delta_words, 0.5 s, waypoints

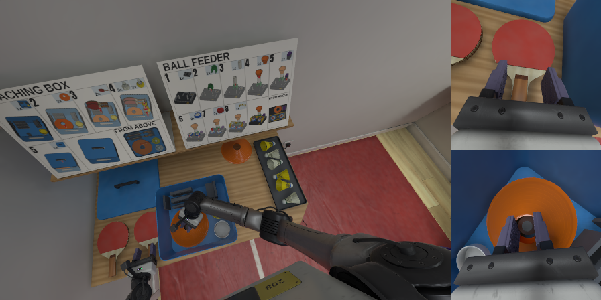R -180 858 -21, -32 77 -55, -86 0 51, 25. L -362 870 -120, -23 53 81, 96 0 28, 56. Base. Head -21 67. Camera 1743, 0 92 40, 100 0 0

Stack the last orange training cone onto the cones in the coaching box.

R right 0 close 10 L near 1 tipaway 0 B500500500
